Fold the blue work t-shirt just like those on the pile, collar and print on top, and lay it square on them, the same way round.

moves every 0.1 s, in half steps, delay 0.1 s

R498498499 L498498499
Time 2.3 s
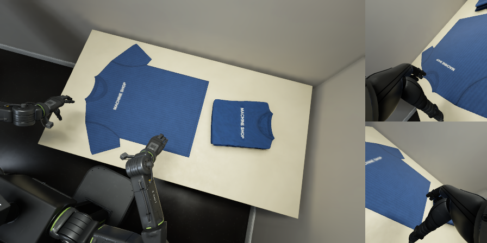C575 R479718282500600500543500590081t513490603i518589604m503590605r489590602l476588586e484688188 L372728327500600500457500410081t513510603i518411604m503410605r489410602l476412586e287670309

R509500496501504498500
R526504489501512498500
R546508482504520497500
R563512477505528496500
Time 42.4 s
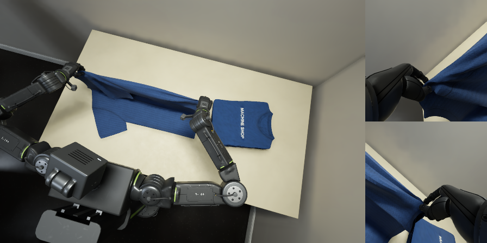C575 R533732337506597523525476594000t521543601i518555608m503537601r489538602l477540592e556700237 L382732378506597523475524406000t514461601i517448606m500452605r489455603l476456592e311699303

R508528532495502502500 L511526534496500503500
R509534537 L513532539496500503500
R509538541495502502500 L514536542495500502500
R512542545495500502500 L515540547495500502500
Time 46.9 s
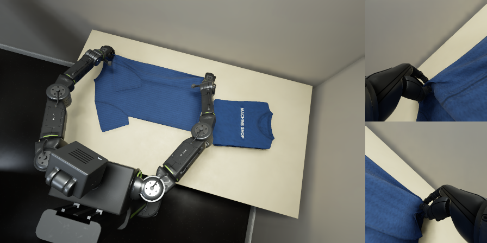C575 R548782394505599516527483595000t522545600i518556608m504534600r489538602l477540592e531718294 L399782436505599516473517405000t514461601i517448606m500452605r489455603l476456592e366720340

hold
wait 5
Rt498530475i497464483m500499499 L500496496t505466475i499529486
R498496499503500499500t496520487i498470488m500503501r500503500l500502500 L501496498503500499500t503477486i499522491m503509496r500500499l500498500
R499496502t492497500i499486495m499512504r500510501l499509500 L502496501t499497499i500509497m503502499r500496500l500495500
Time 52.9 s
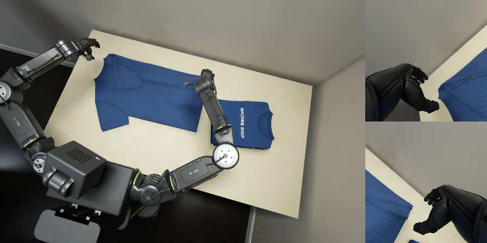C575 R535727367502600509527491596054t512506604i518573605m503573605r489573602l477575592e548684268 L396727407502600509473509404055t513494605i518427606m503427605r489427603l477425592e336683326

R499436497e497442505 L499436497e504442502
R499442497e497444505 L499442497e504444502
R499446497e497446505 L499446497e504446502
R499446497e497450505 L499448497e504450502
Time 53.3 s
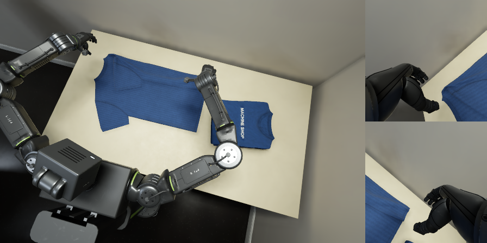C575 R535717367502600509527491596054t512506604i518573605m503573605r489573602l477575592e548674268 L396717407502600509473509404055t513494605i518427606m503427605r489427603l477425592e336674326

R499452497e499454506 L499452497e503454504
R499448497e499450506 L499448497e504450505
R499446497e499446506 L499446497e504446505
R499450497e499446506 L499450497e504446505
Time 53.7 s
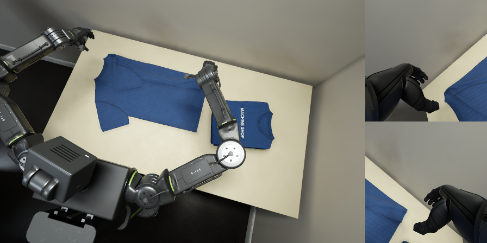C575 R535709367502600509527491596054t512506604i518573605m503573605r489573602l477575592e548666268 L396709407502600509473509404055t513494605i518427606m503427605r489427603l477425592e336666326

R499464497e499456506 L499464497e504456505
hold
hold
hold
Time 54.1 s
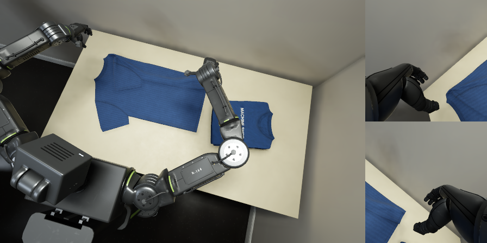C575 R535704367502600509527491596054t512506604i518573605m503573605r489573602l477575592e548659268 L396704407502600509473509404055t513494605i518427606m503427605r489427603l477425592e336658326

hold
hold
hold
R498504487 L502506488
R495512479 L504518475i500499500
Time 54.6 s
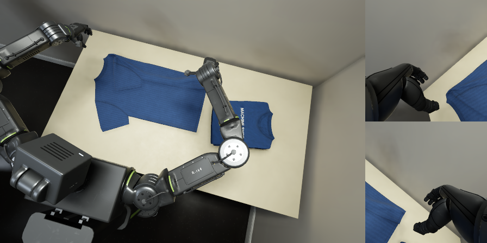C575 R535704367502600509527491596054t512506604i518573605m503573605r489573602l477575592e548659268 L396704407502600509473509404055t513494605i518427606m503427605r489427603l477425592e336658326

R494522469498500499500 L508528464498500499500t500495500i500502500m500502500
R493528462i500499500r500499500l500499500 L510536456t500499500i500501500m500501500l500501500
R492534457 L513542448497500501500t500493500i500504500m500502500
R492538452497500501500t500501500 L514548441t500501500i500500499m500499500r500501500
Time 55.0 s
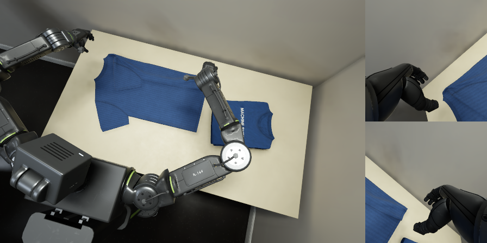C575 R534707363503600508527491596054t512506604i518572605m503573605r489573602l477573592e550660265 L398708401503600508473509404051t513492605i518428606m503428605r489427603l477427592e334659325

R492544448m501499500l500503499 L516552433497500501500m500499500
R491548445m501500500r500499500l500502499 L514556428i500499500m500500499
R491554441497500501500i500499500m500499500l500499500 L515560422497500501500m500501500
R490558440l499501499 L514566416i500501500m500500501r500501500l499498499e488516493
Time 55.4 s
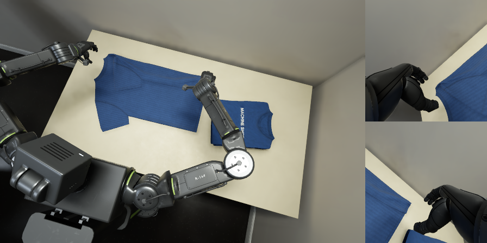C575 R533714355502600507527492596053t512507604i518572605m504572605r489572602l478571593e552663259 L400717391502600507473508404051t513492605i518428605m503428605r489428603l478429593e331662324

R489562437497500501500t501506500i500497500m500498500 L514568412497500501500i500501500m500501500e489518494
R489568437t500502500i500499500r500499500e511526463 L513570409496500500500t500499500i500501500r500501500
R489572437497500501500t501508500i500495500m500497500l499503499 L512572406t500494499i500503500m500502499l499498499
R489574437496500503500t500499500i500499500m500499500r500499500 L510576403496500500500t500499500i500501500m500501500r500501500l499497499
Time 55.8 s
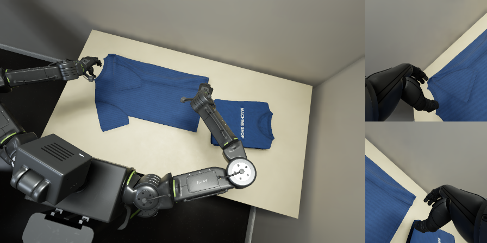C575 R531725345502600506527493596048t513510605i518570605m504571605r489571602l477570593e555668252 L403728378501600506473506404050t513492605i518430605m503429605r489429603l477430593e328665322

R488578439r500499500 L509576400t500495500i500503500m500502500l500498499
R487580440t500497500r500499500 L505576398496500500500t500501500i500500501m500501500r500502500l500499499
R488582443497498501500t500499500r500499500 L503576399i500499500l499498499
R490584447496500500500m500499500r500499500l499501499 L503576399496500500500i500499500l499498499
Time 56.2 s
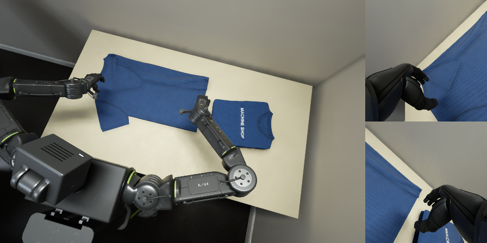C575 R530737336501600505527495596047t513510605i518569605m503570605r489570602l477569593e556673247 L404740362501600505473505404045t513489605i518431606m503431605r489430603l478431593e327671322

R490586451r500499500l499502499 L499576402l499497499e509538509
R491584454497500501500r500499500l500504498e501518498 L498574403497500501500t500499500r500501500l499496498e510540510
R492584459497500501500t500501500i500499500m500499500r500499500l500503499 L496572407497500501500t500499500i500501500m500501500l499498499
R493582462r500499500l500504498 L494572410i500502500l499496498
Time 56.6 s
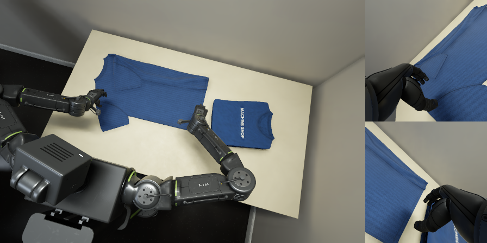C575 R528751328501600503527497596046t513510605i518569605m503569605r489569602l478569593e557677244 L404753347501600503473503404046t513490604i518431605m503431605r489431603l477431593e327678323

R493580467497500501500t500506500i500497500m500498500r500499500l499501498e498536504 L493570417496500500500t500494500i500503500l500499498e509562500
R492576473t500501500i500499500m500499500r500499500l499505498e498542504 L492568423t500499500i500501500m500501500r500501500l500495498e505564496
R495572477497500501500l499500499 L492564432l500500499e503566490
R494566481t500499500r500499500l500499499 L490562438497502501500l499501499e500566484
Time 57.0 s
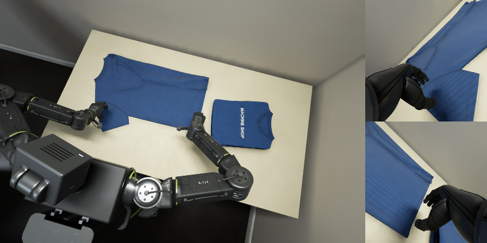C575 R527764323501600502527498596042t513513605i518567605m503567605r489568602l477571592e556682245 L403764334500600502473502404042t513487604i518433605m503432605r489432603l477429592e329687323

R497560485l500497500 L491558445e500560484
R496554486m500499500 L489554453497500501500l500501500e497554480
R497548489497500501500 L491548461i500501500m500501500e495550479
R496540491 L492542468e495544477
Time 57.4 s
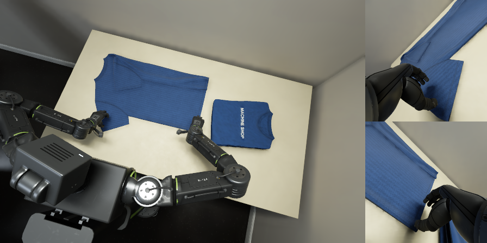C575 R527774321501600501527499596042t513512605i518567605m503567605r489568602l477569592e556687247 L402773325500600500473500404043t513488604i518433605m503432605r489432603l477431592e329697321

R497526494 L494530478e493530483
Le497516489
hold
hold
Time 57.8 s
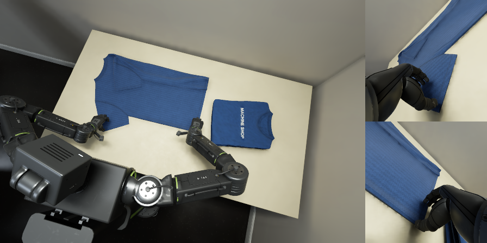C575 R527778320500600500527500596042t513512605i518567605m503567605r489568602l477569592e555688249 L401778322500600500473500404042t513488604i518434605m503433605r489432603l477431592e328703318

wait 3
R500500500
R501500503 L497500501
hold
hold
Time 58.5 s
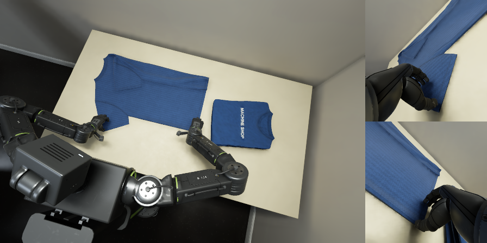C575 R527779321500600500527500596042t513512605i518567605m503567605r489568602l477569592e555689249 L401778322500600500473500404042t513488604i518434605m503433605r489432603l477431592e328703318

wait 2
R498500499 L499502497
R498504499 L498504499
R499510502 L496510498
R499514502 L494516499
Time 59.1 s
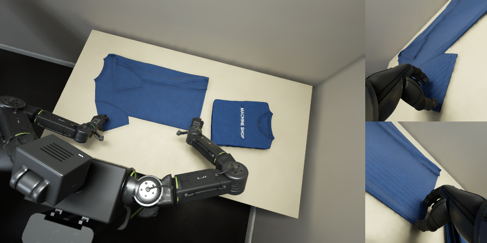C575 R527779321500600500527500596042t513512605i518567605m503567605r489568602l477569592e555689250 L401779322500600500473500404042t513488604i518434605m503433605r489432603l477431592e328703318

R500518504 L494520499
R499522506 L491522500
R499522506 L491522500
R499520506 L492522498
